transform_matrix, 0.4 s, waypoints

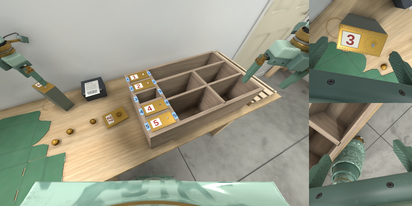R 427 -372 283, 0 1 -100, -21 -98 -1, 110. L 530 540 204, 0 -1 -100, -45 -89 1, 110. Base. Head 0 54. Camera 151 0 545, 58 0 -81, 0 -100 0
right matrix: 0.977 -0.212 -0.003 0.427 -0.212 -0.977 0.014 -0.372 -0.006 -0.013 -1.000 0.283; gripper: 0.110
left matrix: 0.894 -0.449 0.001 0.530 -0.449 -0.894 -0.007 0.540 0.004 0.005 -1.000 0.204; gripper: 0.110
base: 0.000 0.000 0.000
head: 0.000 0.951

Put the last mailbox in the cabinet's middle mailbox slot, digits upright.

left matrix: 0.893 -0.450 0.001 0.527 -0.450 -0.893 -0.006 0.538 0.004 0.005 -1.000 0.153
